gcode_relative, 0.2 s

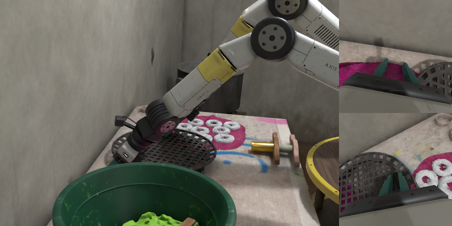R 732 -262 49, 53 -17 -83, -30 -96 0, 21. L 868 43 18, 63 -5 -77, -8 -100 -1, 49. Camera 534 1082 600, 13 -93 -33, -99 -16 4

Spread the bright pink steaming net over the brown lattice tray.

T1 G91 G1 X0.0 Y-0.1 Z0.0
T2 G91 G1 X0.0 Y-0.1 Z0.0 A0.2 B0.0 C-0.3 S38.6
